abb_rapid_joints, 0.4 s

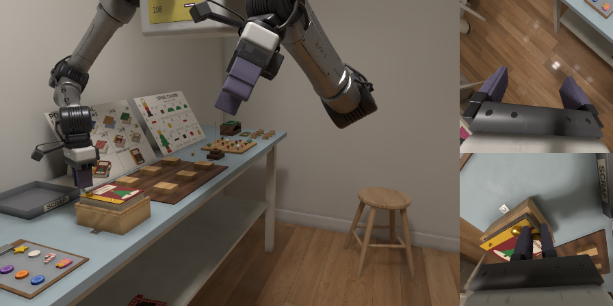R joints 22 40 -72 109 33 -79 -106, 302 -168 115, 0 0 -100, -14 -99 0, 17. L joints -18 29 26 143 42 -94 144, 330 380 384, 55 -8 -83, -63 -70 -35, 94. Torso joints 682. Base. Camera 758 720 443, -75 -61 -26, -63 78 -1
T_ROB_R: MoveAbsJ [21.5,39.6,-72.1,108.9,32.9,-78.7,-105.5], vmax, fine, tool0;
T_ROB_R: g_MoveTo 17.1;
T_ROB_L: MoveAbsJ [-18.4,29.0,25.7,143.1,42.4,-94.1,144.1], vmax, fine, tool0;
T_ROB_L: g_MoveTo 94.0;
Set_torso [681.5];
Set_base [0.0,0.0,0.0];

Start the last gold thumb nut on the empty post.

T_ROB_R: MoveAbsJ [29.3,33.8,-82.8,108.2,33.7,-80.1,-131.1], vmax, fine, tool0;
T_ROB_R: g_MoveTo 0.1;
T_ROB_L: MoveAbsJ [-18.4,29.0,25.7,143.0,42.4,-94.1,144.0], vmax, fine, tool0;
Set_base [-0.2,0.0,0.0];
